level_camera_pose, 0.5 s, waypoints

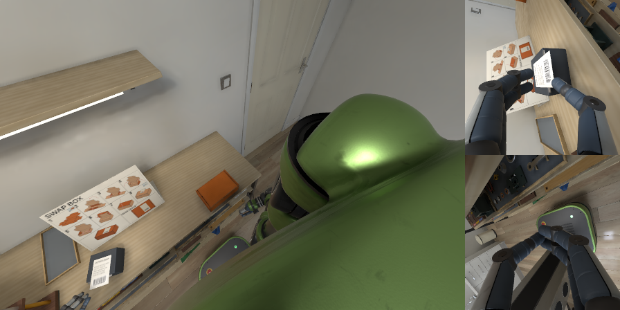R 63 1005 250, -50 85 -18, 80 53 29, 0, tips 0 -6 144, 12 3 146, -12 3 146. L -610 864 -128, 25 40 88, -10 91 -39, 28, tips 0 23 145, 12 -22 147, -12 -22 146. Base. Camera 1778, 0 82 57, 100 0 0
R516751313450585482580553529000t500500500i500500500m500500500 L347716218525540588490591461028t500500500i500500500m500500500 B500500500

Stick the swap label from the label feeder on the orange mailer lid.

Rt500501500i500500499m500500499 L350723227525541588489591461028
